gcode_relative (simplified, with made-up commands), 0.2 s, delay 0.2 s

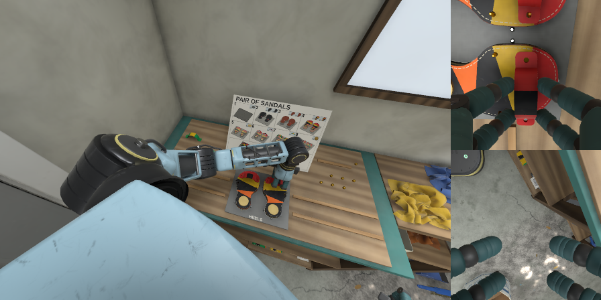R 342 -313 960, 18 0 -98, 98 -1 18, 38, tips 19 -27 111, 19 27 111, -19 27 111, -19 -26 111. L 483 117 927, 0 0 -100, 86 51 0, 19, tips 18 18 130, 19 -18 131, -19 -18 131, -19 18 131. Base. Head 46 53. Camera 105 51 1564, 42 43 -80, 71 -70 0

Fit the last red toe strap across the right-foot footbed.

T2 G91 G1 X0.2 Y0.3 Z-1.8 A0.0 B0.0 C0.0 S4.5
